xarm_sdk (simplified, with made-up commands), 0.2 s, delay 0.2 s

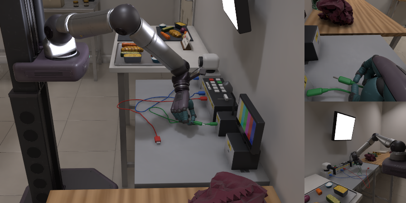R 584 -212 841, 42 -25 -87, -50 -87 1, 0, tips 17 36 106, 19 53 108, 7 44 66, -10 42 59, -22 41 53. Base. Camera 371 -1280 1518, 4 88 -47, 100 -4 1
arm.set_servo_cartesian([583.9, -212.2, 841.4, 179.4, -29.0, -29.5])
arm.set_gripper_position(0)
arm.move_thumb(17.4, 36.4, 106.4)
arm.move_index(18.9, 53.2, 108.2)
arm.move_middle(6.6, 44.1, 65.8)
arm.move_ring(-9.9, 41.8, 58.7)
arm.move_little(-21.5, 40.6, 53.3)
base.move(0.0, 0.0, 0.0)

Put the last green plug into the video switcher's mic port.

arm.set_servo_cartesian([601.8, -112.0, 831.3, 179.4, -28.6, -4.2])
arm.set_gripper_position(1)
arm.move_thumb(17.4, 39.3, 105.4)
arm.move_index(19.2, 49.8, 106.4)
arm.move_middle(6.6, 43.5, 67.4)
arm.move_ring(-9.9, 41.6, 59.9)
arm.move_little(-21.6, 41.0, 53.5)
base.move(0.1, 0.0, 0.0)
